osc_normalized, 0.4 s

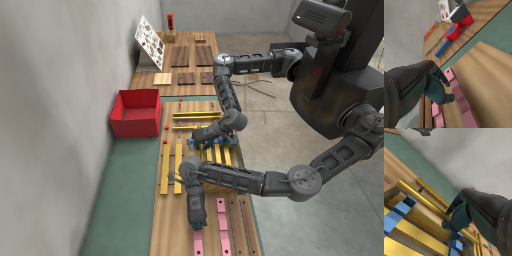R 562 -21 915, 5 -20 -98, 96 -26 11, 6, tips 15 31 124, 16 60 125, 7 45 63, -11 43 56. L 668 261 850, -17 5 -99, -26 -97 0, 11, tips 15 -28 124, 15 -65 125, 6 -43 74, -10 -40 66. Base. Camera 780 605 1698, -19 -68 -70, -96 29 -1

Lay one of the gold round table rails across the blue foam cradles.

[0.000, -0.004, -0.079, 0.000, 0.000, 0.000, 1.00, 0.000, 0.000, 0.000, 0.000, 0.000, 0.000, 0.000, 0.000, 0.000, 0.000, 0.000, 0.000, 0.000, 0.000, 0.000, 0.000, 0.000, 0.000, 0.76, 0.000, 0.000, 0.000, 0.000, 0.000, 0.000, 0.000, 0.000, 0.000, 0.000, 0.000, 0.000, 0.000, 0.000, 0.000]
